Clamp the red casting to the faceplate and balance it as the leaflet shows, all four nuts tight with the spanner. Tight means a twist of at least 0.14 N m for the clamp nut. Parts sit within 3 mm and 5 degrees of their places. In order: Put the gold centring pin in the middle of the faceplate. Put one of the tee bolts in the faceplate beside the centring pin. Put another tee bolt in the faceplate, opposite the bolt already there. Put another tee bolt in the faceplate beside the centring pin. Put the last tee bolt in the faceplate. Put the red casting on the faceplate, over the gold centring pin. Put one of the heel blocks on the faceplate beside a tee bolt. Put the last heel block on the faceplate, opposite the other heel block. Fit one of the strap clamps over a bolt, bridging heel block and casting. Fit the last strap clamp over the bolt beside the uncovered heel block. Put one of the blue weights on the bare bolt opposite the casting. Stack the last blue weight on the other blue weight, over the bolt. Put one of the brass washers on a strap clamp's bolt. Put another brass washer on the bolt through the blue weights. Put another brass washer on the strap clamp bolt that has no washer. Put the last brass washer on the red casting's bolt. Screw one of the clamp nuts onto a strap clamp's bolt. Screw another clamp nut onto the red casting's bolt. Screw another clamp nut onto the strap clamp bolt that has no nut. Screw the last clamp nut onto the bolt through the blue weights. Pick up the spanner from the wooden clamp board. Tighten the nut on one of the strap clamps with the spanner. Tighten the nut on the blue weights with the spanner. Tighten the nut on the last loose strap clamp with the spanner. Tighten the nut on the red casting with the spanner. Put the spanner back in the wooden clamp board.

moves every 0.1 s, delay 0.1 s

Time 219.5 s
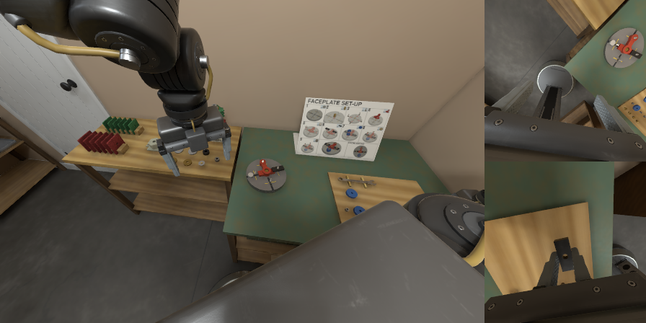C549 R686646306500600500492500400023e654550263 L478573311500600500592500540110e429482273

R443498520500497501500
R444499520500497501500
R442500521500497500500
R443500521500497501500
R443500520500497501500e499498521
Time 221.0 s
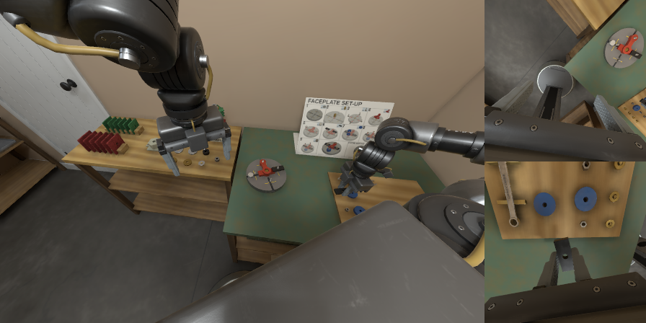C549 R602646336500600500508500400023e646553298 L478573311500600500592500540110e429482273

R443500520500497500500e466502556
R443500520500497500500e461500554
R443499521500497500500e456499552
R443499520500497500500
R444499520500497500500
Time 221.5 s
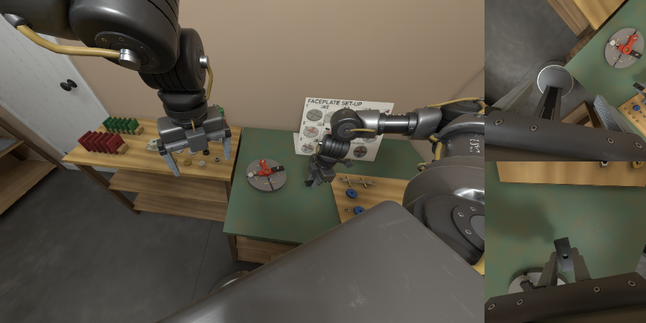C549 R574646347500600500513500401023e628554325 L478573311500600500592500540110e429482273

R443499520500497501500
R443499520500497501500e448496536
R443499520500497500500
R444499520500497500500e445493528
R443499520500497500500e442493525
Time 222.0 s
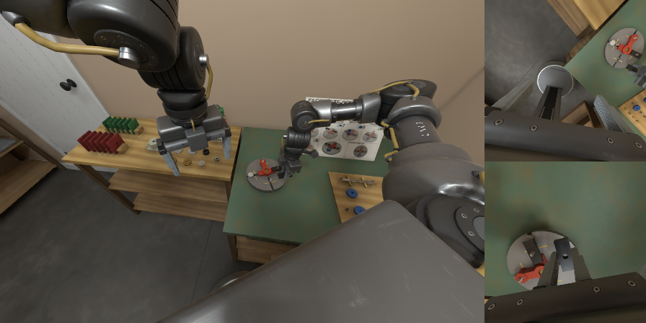C549 R546645357500600500518500402023e603553344 L478573311500600500592500540110e429482273

R444499521501497500500e442492521
R446500520501497500500
R451503517
R466509511500498501500
R483513506
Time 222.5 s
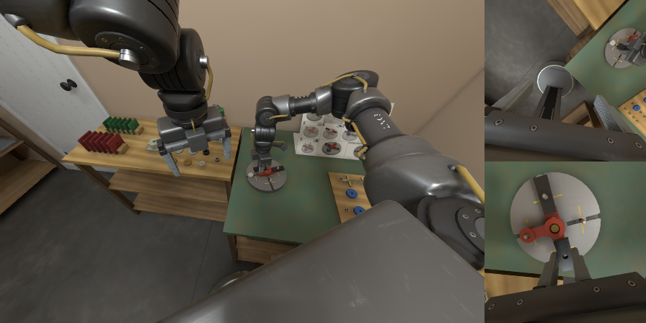C549 R520647366500600500522500402023e575552354 L478573311500600500592500540110e429482273

R495511502
hold
hold
hold
hold
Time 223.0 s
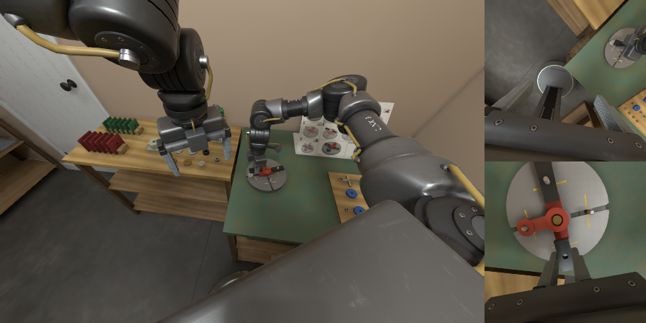C549 R517650367499600500523500403023e570555354 L478573311500600500592500540110e428482273

hold
hold
R501499499
hold
hold
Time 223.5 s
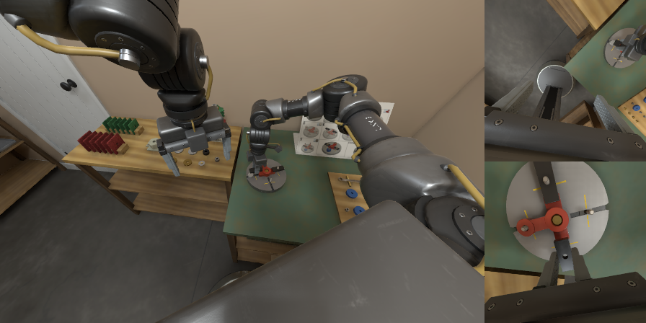C549 R517650367499600500523500403023e571555354 L478573311500600500592500540110e428482273

hold
R500500500
R500502500500500499500
R499503500
R499503500
R499503500
R500503500
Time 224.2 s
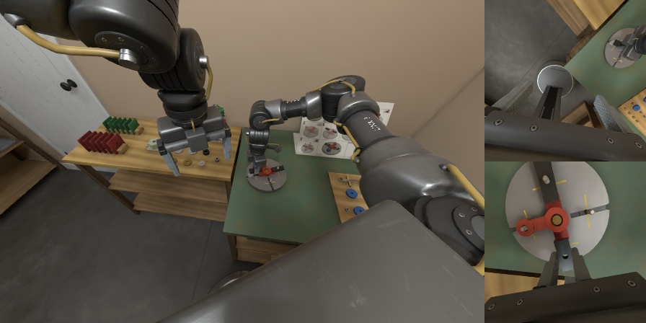C549 R517651367500600500523500403023e570555355 L478573311500600500592500540110e429482273

R500504500
R500504500
R500505500
R500505500
R500505500
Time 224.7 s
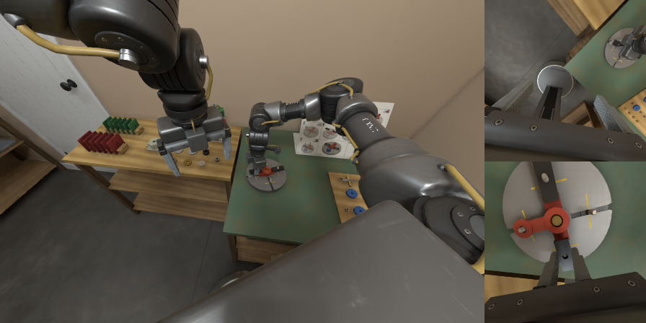C549 R517654367500600500523499403023e569557355 L478573311500600500592500540110e429482273

R500505500
R500505500
R500505499
R500504499
hold
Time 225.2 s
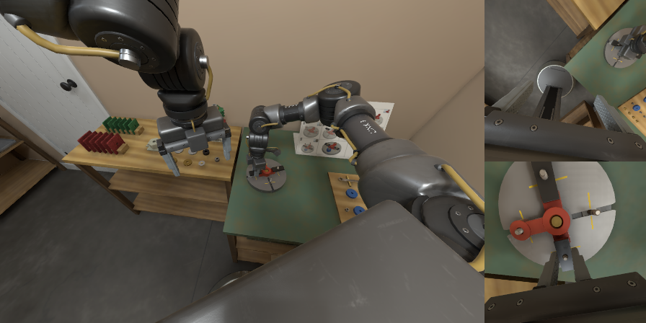C549 R517656367500600500523500403023e569559354 L478573311500600500592500540110e429482273

R500501500501500500511
R500500500
R500500500500500500500
hold
hold
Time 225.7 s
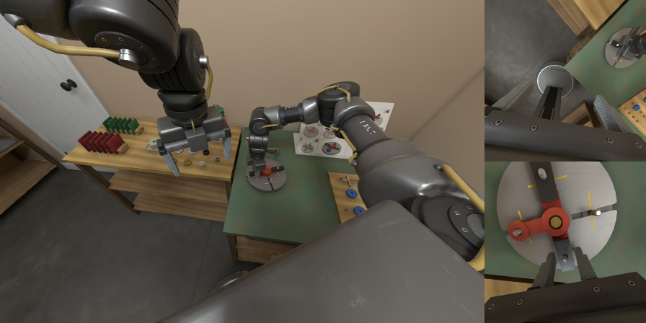C549 R517657367500600500523500403034e569559354 L478573311500600500592500540110e429482273

hold
R500487499
R501476499
R507470498
R516474496500499500500e519480498
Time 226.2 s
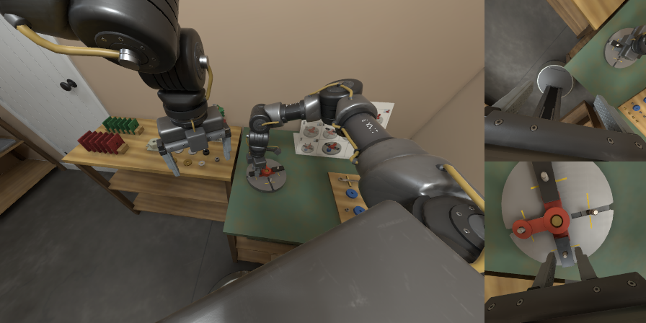C549 R517653367500600500523500403034e570557354 L478573311500600500592500540110e429482273

R532483493
R546492490500498500500
R555498488500498500500
R556500488500498500522
R555500487499498500500
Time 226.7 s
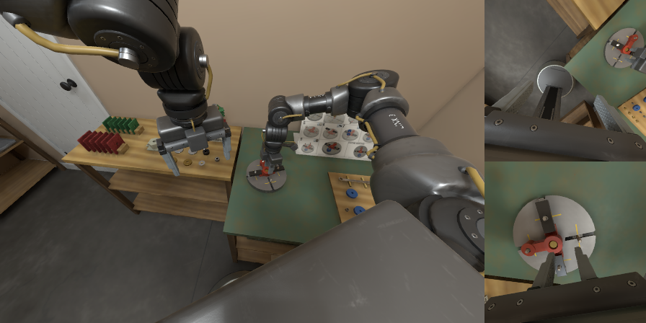C549 R534645364500600501525501403034e588551351 L478573311500600500592500540110e429482273

R555500487499497500500
R555500487500497500500e551497473
R555500488500498500500
R555500488500498500500
R556500487500498499500
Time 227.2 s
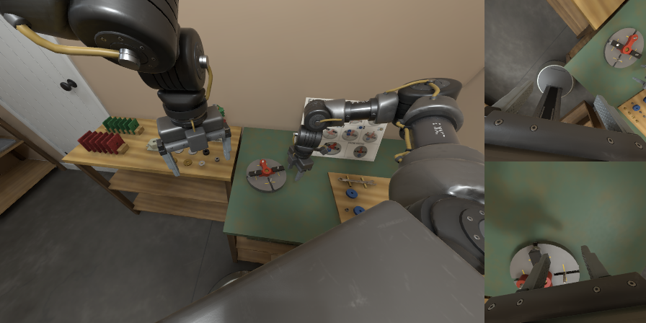C549 R559645358500600500529500404056e613551338 L478573311500600500592500540110e429482273

R556500488500498500500
R555500488500498500500
R556500487500497500500
R554499487
R555500488500498499500
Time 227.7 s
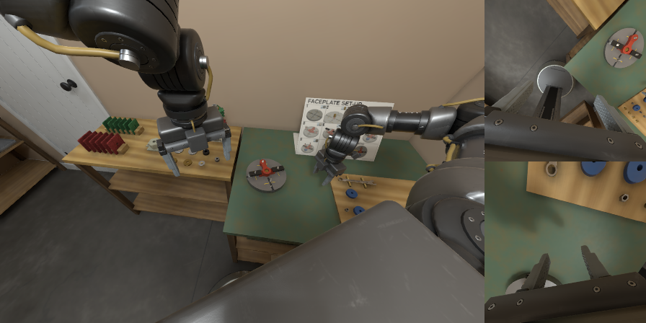C549 R589646351499600500533501406056e634552318 L478573311500600500592500540110e428482273

R555500488500498499500
R555501488500498500500
R554504488500498500500
R547515489500498500500
R536526491e505504485
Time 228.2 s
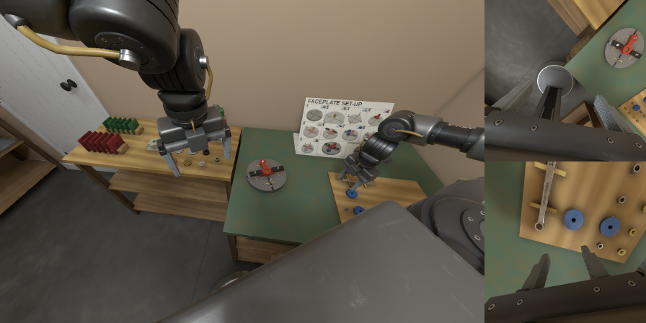C549 R616646345499600500536500407056e646554298 L478573311500600500592500540110e428482273

R522530495500499499500e500506497
R510525499
R503515500
hold
hold
